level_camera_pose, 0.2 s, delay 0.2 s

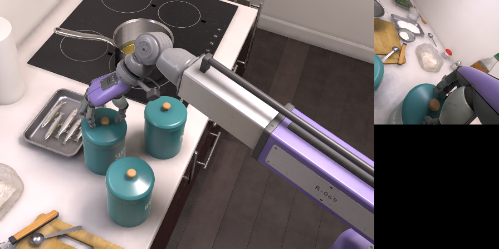R -106 889 735, 0 100 0, -97 0 -25, 45, tips 15 17 122, 21 78 123, 4 77 123, -12 79 120, -27 80 107. Camera 1059, 8 77 64, 99 -10 0
R474722434500600500403500475045t500500500i500500500m500500500r500500500l500500500

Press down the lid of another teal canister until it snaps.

R472725435500600500403500475045t501500500
